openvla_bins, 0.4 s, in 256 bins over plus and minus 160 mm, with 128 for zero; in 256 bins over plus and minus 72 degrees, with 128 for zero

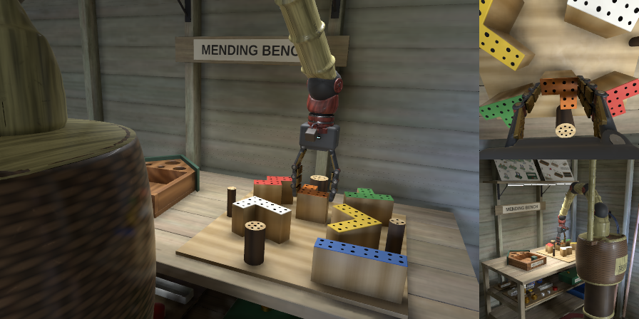R 197 84 923, -4 96 26, -91 -14 39, 78. Base. Camera 1240, 3 -97 -26

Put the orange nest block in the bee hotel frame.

128 122 127 128 128 128 133 128 128 128
